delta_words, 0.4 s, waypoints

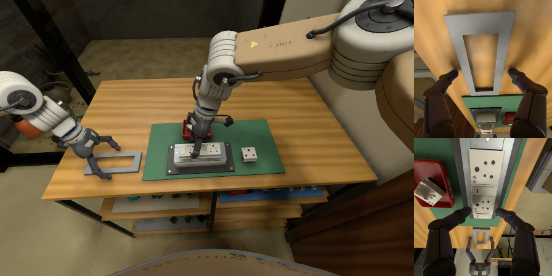R -44 457 321, -27 96 -3, 7 -1 -100, 45, tips 0 -30 145, 0 32 146. L -323 526 303, 26 96 1, -5 0 100, 96, tips 0 56 146, 0 -56 147. Base. Camera 1384, 0 79 61, 100 0 0

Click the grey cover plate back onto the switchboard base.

R right 67 up 41 away 3 tipleft 5 open 9t500495500i500503500 L right 1 down 4 tipaway 0 open 1t500500500i500500500 B500500499
